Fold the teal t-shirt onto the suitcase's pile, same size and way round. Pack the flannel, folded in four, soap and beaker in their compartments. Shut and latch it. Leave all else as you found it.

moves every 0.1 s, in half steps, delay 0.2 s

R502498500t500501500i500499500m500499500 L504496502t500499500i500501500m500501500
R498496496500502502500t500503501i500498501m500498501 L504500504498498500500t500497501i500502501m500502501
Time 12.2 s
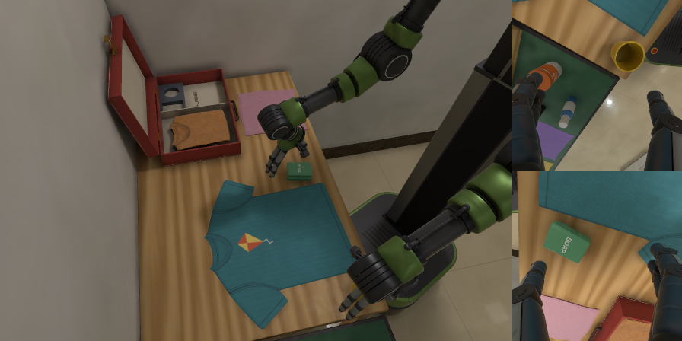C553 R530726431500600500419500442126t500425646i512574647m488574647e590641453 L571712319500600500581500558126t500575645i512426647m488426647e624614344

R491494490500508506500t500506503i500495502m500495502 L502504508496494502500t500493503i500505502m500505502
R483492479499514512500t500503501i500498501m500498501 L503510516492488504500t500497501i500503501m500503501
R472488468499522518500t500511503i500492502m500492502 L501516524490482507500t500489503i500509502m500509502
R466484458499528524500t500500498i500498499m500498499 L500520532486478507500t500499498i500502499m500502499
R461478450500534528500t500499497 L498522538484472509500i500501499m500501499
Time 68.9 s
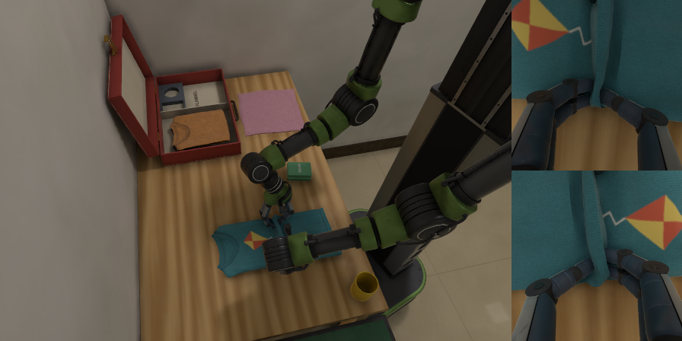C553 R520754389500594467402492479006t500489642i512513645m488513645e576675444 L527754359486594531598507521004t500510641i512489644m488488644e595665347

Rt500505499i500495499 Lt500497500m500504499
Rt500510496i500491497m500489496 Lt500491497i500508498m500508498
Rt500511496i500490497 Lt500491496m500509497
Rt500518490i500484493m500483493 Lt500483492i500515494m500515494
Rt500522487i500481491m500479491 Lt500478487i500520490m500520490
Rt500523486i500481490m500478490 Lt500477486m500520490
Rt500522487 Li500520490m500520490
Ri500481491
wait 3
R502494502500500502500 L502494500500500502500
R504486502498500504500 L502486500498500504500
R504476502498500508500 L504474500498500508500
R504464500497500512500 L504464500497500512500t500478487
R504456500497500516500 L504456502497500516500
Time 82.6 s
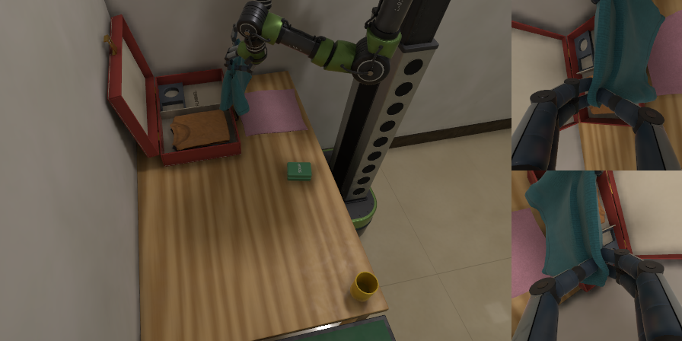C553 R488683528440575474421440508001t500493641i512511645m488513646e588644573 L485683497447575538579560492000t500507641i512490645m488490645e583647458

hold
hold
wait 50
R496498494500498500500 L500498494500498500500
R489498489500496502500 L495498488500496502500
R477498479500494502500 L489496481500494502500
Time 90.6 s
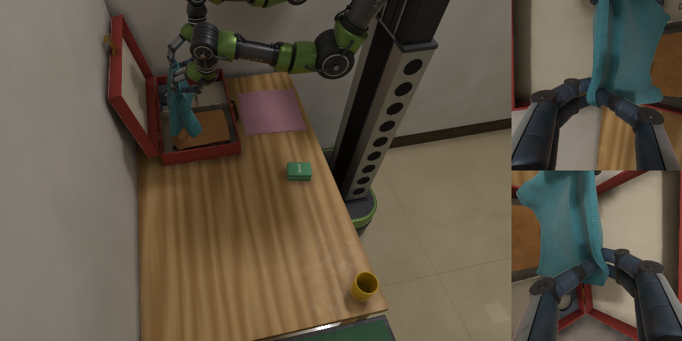C553 R435684499443569455429432485001t500493641i512511645m488512646e534641552 L441684469430569519571569515000t500507641i512490645m488490645e554641456

R478544495500500500500 L478542493500498498500
R484550497 L484550495
R490548499500500498500 L490550497
R496542500 L496542498
R500526500 L500526500
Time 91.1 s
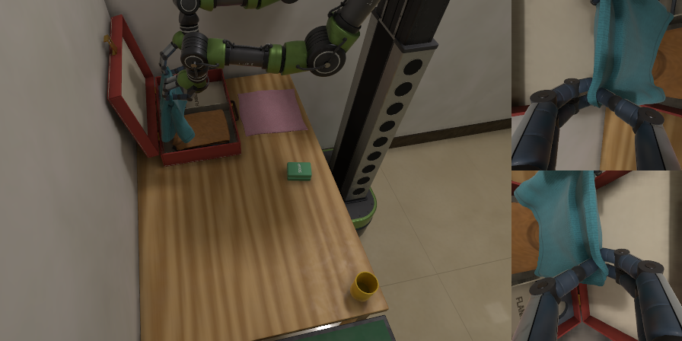C553 R429690498443569455429431485001t500493641i512510645m488512646e530639551 L436690467430569519571569515000t500507641i512490645m488490645e549639456

R502514502
hold
hold
L502498500
hold
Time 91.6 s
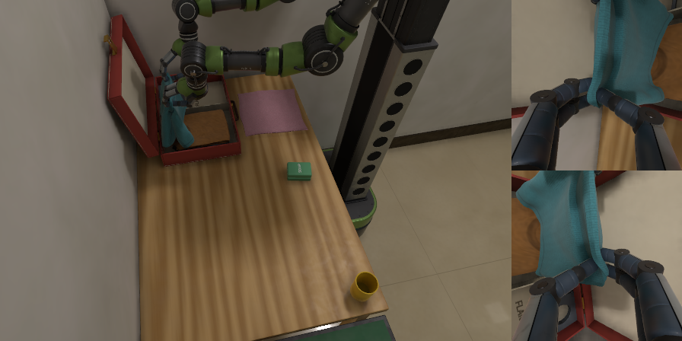C553 R428696498443569455428432485001t500493641i512510645m488512646e529639550 L435696467430569518571569515000t500507641i512490645m488490645e548638456

R502498500
hold
hold
L502496500
hold
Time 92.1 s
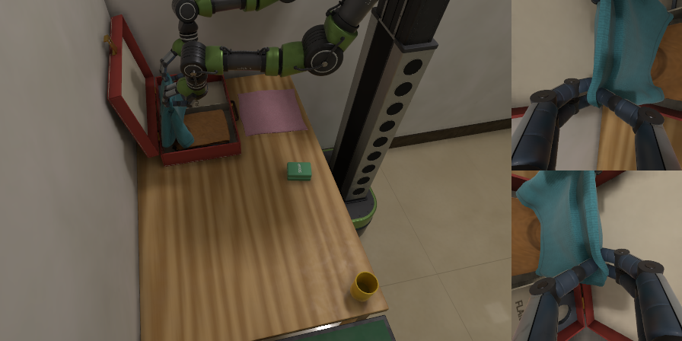C553 R428696498443569455428432485001t500493641i512510645m488512646e529639550 L435696467430569518571568515000t500507641i512490645m488490645e548638456

hold
hold
R498504500500500502500 L498504500
R492508500500500504500 L494508500500502502500
R486514499498500506500 L486514499500502504500
R478514497498500506500 L480516497498500506500
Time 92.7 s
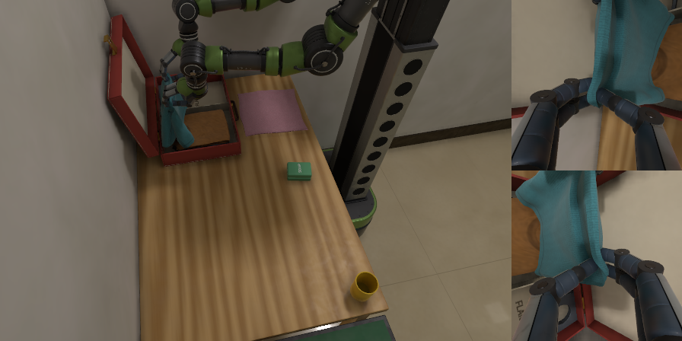C553 R428696497443569455429432485001t500493641i512510645m488512646e528639550 L434696467430569518571569515000t500507641i512490645m488490645e547638456

R472512496498500508500 L472512494498500508500
R466506494498500508500 L465506492498500508500
R462502494498500508500 L461502492498500508500
R458500492498500508500 L459500490498500508500
R458500492498500508500 L457498490498500508500
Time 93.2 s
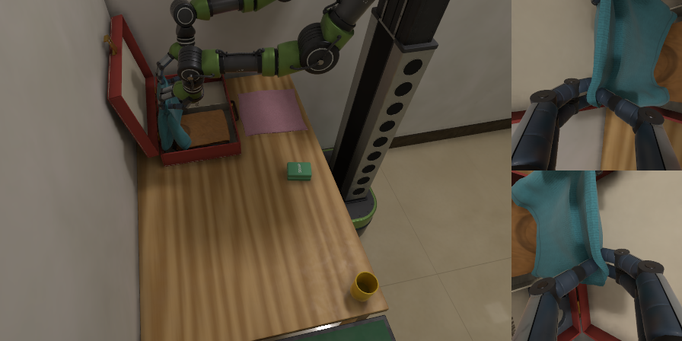C553 R424699497440566455431429486001t500493641i512510645m488512646e526637550 L430699467428566518569571514000t500507641i512490645m488490645e544637456

R455498491498500508500 L455498491498500508500
R456498493498500508500 L455498491498500508500
R458498492 L459498490498500508500
R464498494500500506500 L465498492
R474498495500500504500 L474496493
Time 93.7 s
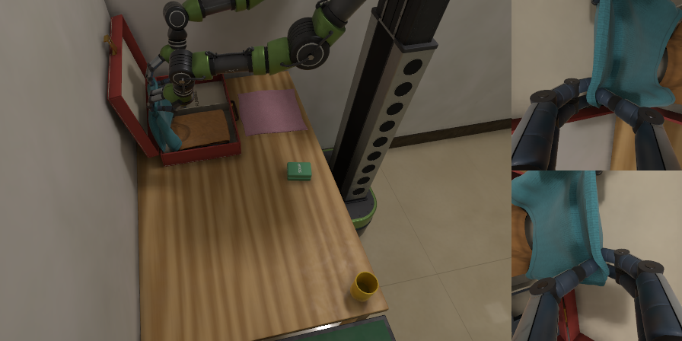C553 R414699495437562454435425487001t500494641i512510645m488512646e517632547 L420699465424562518565575514000t500507641i512490645m488490645e535631455

R484496497 L484498497
hold
hold
hold
hold
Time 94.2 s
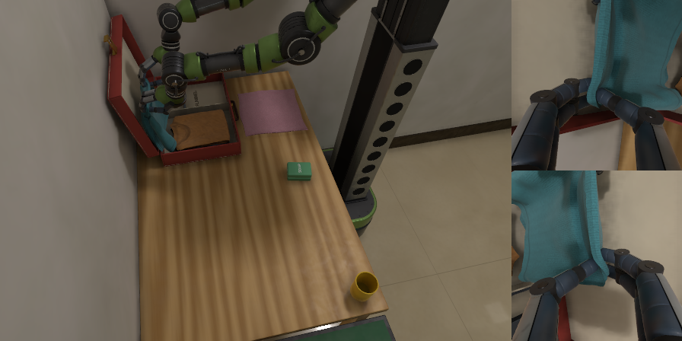C553 R409699494436561454437424487001t500494641i512510645m488512646e513629546 L415699464423561518563576513000t500507641i512490645m488490645e531628454

hold
hold
L502498500500500502500
hold
L504496500
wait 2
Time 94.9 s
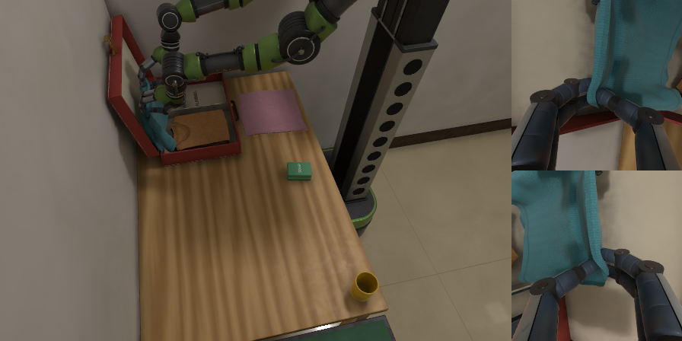C553 R409699494436561454437424487001t500494641i512510645m488512646e513629546 L415699464422561518563577513000t500507641i512490645m488490645e532628454

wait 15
R502506502 L502508500
R502516502 L504516500
R504528502 L504528502
R506536504 L506534502
R512536503 L512536503500500498500
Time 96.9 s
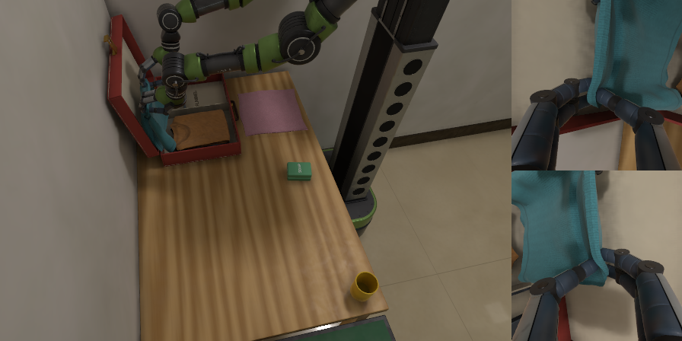C553 R409700494436561454437424487001t500494641i512510645m488512646e513629546 L416700464422561518563577513000t500507641i512490645m488490645e531628454

R520532505500500498500 L520532505
R535524508500500496500 L537524508500500496500
R549518511502500494500 L551518511500500494500
R557516513502500494500 L559516511502500494500
R561516513502500494500 L559516513502500494500
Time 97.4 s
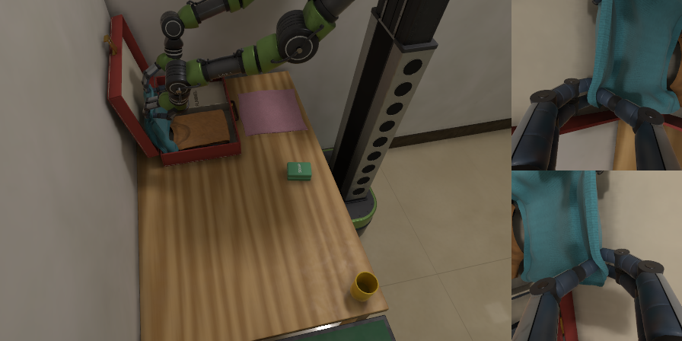C553 R412707495436562454436424487001t500494641i512511645m488512646e515630546 L418707464423562518564576513000t500507641i512490645m488490645e533629455

R559518511502500494500 L557518511502500494500
R555520511502500494500 L553520511502500492500
R553522511502500492500 L553522511502500492500
R551522511502500492500 L551524511502500492500
R551526511502500492500 L551526509502500492500
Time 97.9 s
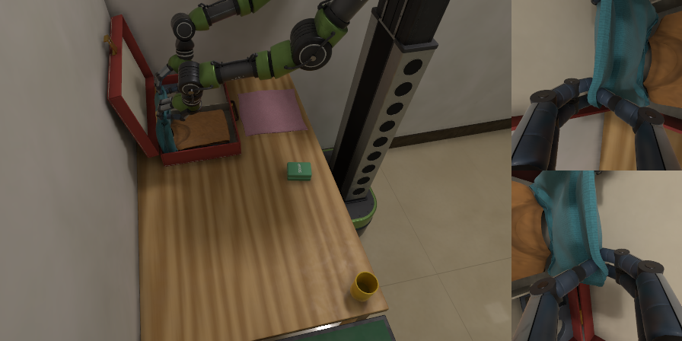C553 R422710497439565455433427486001t500494641i512510645m488512646e522635548 L428710466426565518567573514000t500507641i512490645m488490645e540634456

R549526509502500492500 L551528509502500492500
R549530509502498492500t500520488 L549528509502500492500
R547532509502498492500 L547532509502500492500
R547534509502500492500 L545532509502500492500
R545534509502500492500 L545534509504500492500
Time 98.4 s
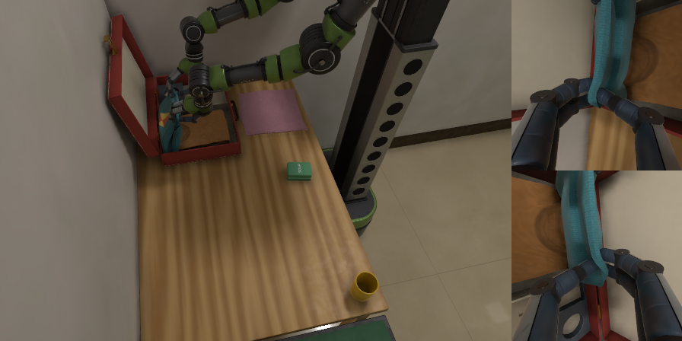C553 R432716499443569455429431485001t500494641i512510645m488512646e529639551 L438716469430569519571569515000t500507641i512490645m488490645e548638456

R545532509501500490500 L547534509503500490500
R547532509501500490500 L547532509503500490500
R547532509503500490500 L547532509501500490500
R547532509503500490500 L547532509501500490500
R547532509503500490500 L547530509501500490500
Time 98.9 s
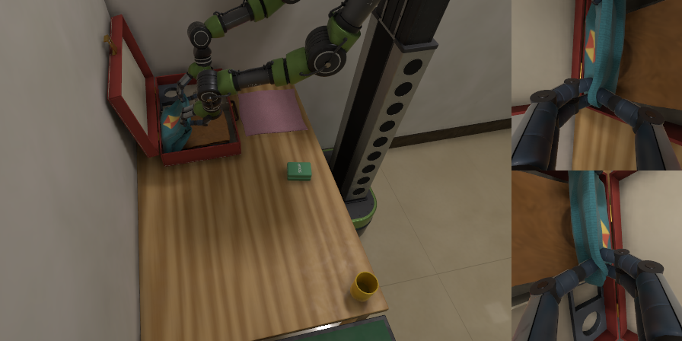C553 R440723500447573456425436485001t500494641i512510645m488512646e533641552 L446723470434573520575564516000t500507641i512490645m488490645e551640457

R547532511501500488500 L547532509501500488500
R547530511501500488500 L549532509503500488500
R547530511501500488500 L549530509503500488500
R549528511503500488500 L549528509503500488500
R551528509503500488500 L549526509501500488500
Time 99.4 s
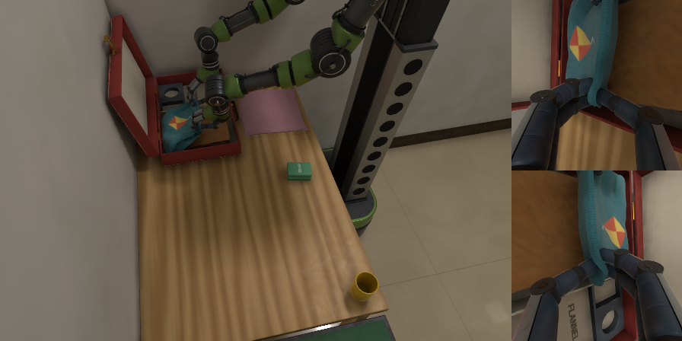C553 R449729502453577457420442484001t500494641i512510645m488512646e536642553 L455729472440577521580558517000t500507641i512490645m488490645e555641457

R551526509503500488500 L551526509501500488500
R551524509501500488500 L551526511503500488500
R551524511501500488500 L551524511503500488500
R551522511503500488500 L551522511503500488500
R549520509503500488500 L551520509503500486500
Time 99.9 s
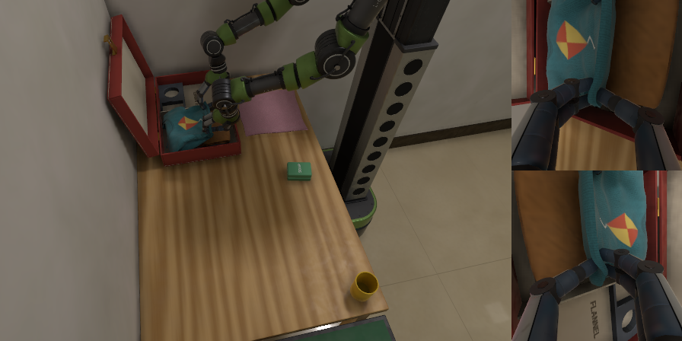C553 R458735504459581459416449483000t500494641i512510645m488512646e539643554 L464735474446581522584551518000t500507641i512490645m488490645e558642457

R545516509503500488500 L547518509503500486500
R541514508501500488500 L539512508
R532510506501500490500 L530510506502500492500
L520506503502500494500
hold
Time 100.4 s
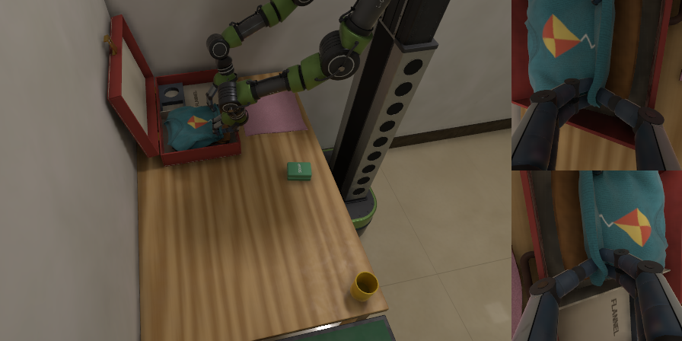C553 R466738506465585460412455482000t500494641i512510645m488512646e542644555 L472738476452585523588545519000t500507641i512490645m488490645e560643457

L506500502
hold
hold
hold
R504500502502500496500 L504500500500500496500
R508500502502500492500 L508500502502500492500
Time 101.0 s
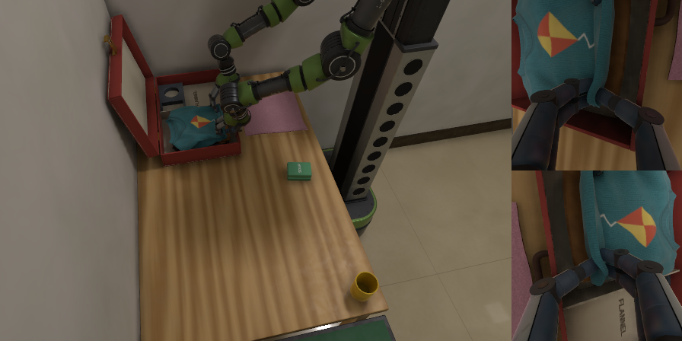C553 R468739506467586460411458482000t500494641i512510645m488512646e542644555 L475739476454586524589542519000t500507641i512490645m488490645e561643457

R510502501503500488500 L508500502501500490500
R510502501501500488500t500520489 L510500501501500488500t500480489
R508500502501500490500t500513494i500486494m500483493 L506500500501500490500t500487494i500514494m500514494
R504500502502500492500t500499501i500499499m500496498 L504500500502500492500t500501501i500501499m500501499
R500498500502500492500t500486504i500510501m500507500 L502498500502500492500t500513504i500491501m500491501
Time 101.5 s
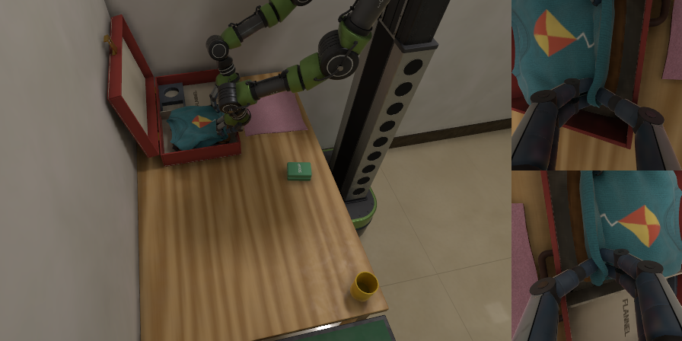C553 R469740506472588461409463482000t500494641i512510645m488512646e540643554 L476740476459588525591537519000t500507641i512490645m488490645e559643457

R498496500t500487504i500509501m500506500 L498496500502500494500t500513504i500491501m500492501
R498496500502500494500t500482504i500515502m500512501 Lt500519504i500485502m500486502
R498496500t500491502i500506501m500506501 L496496498t500508501i500493501m500494501
R498494500t500490500i500508500m500508500 L500494500t500508500i500492500m500492500
R502494500t500493500i500503500m500503500 L502494500t500504500i500497500m500496500
